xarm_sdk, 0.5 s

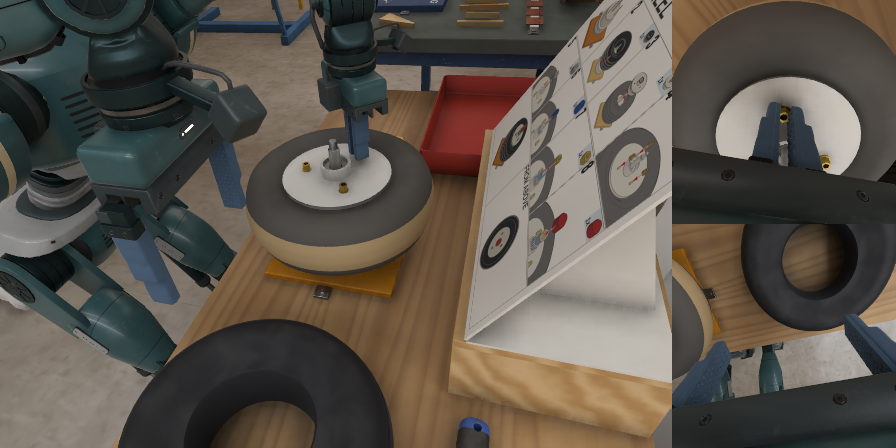R 457 -297 266, 1 -1 -100, 0 -100 1, 110. L 501 27 159, 0 0 -100, 65 -76 0, 9. Base. Camera 685 -541 529, -29 70 -65, 95 30 -10
right.set_servo_cartesian([457.0, -297.0, 266.1, 179.6, -0.4, 0.1])
right.set_gripper_position(850)
left.set_servo_cartesian([501.1, 27.2, 158.8, 179.9, -0.2, 40.8])
left.set_gripper_position(70)
base.move(0.0, 0.0, 0.0)

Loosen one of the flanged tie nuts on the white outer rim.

right.set_servo_cartesian([457.0, -297.0, 266.2, 179.7, -0.4, 0.1])
left.set_servo_cartesian([500.9, 27.1, 159.6, 179.9, -0.2, 63.6])
left.set_gripper_position(186)
base.move(-0.2, 0.1, 0.0)
